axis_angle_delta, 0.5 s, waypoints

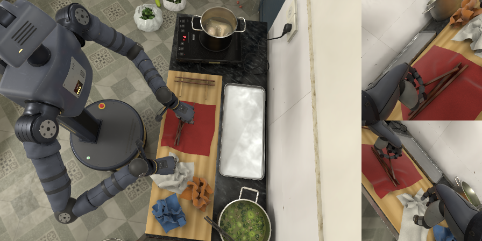R 502 -237 852, 0 0 -100, 93 38 0, 28, tips 15 16 124, 15 77 125, 7 43 74, -10 41 66, -22 39 60. L 560 0 791, 8 -2 -100, -96 27 -9, 0, tips 17 -36 106, 19 -53 108, 7 -45 65, -10 -42 58, -22 -41 52. Base. Camera 577 -389 2007, -4 30 -95, 99 14 1

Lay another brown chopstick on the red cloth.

right position: 0.0 0.0 0.0; rotation: -0.18 0.93 0.32 0.1; gripper: 2.8; thumb: 0.0 0.0 0.0; index: 0.1 0.0 0.0; middle: 0.0 0.0 0.0; ring: 0.0 0.0 0.0; little: 0.0 0.0 -0.1
left position: -0.9 -1.7 -1.8; rotation: 0.01 -0.01 1.00 14.5; gripper: 0.0; thumb: 0.1 -0.4 -0.2; index: 0.1 0.4 -0.2; middle: 0.0 0.0 0.0; ring: 0.0 0.0 0.0; little: 0.0 0.0 0.0
base: 0.0 0.0 0.0
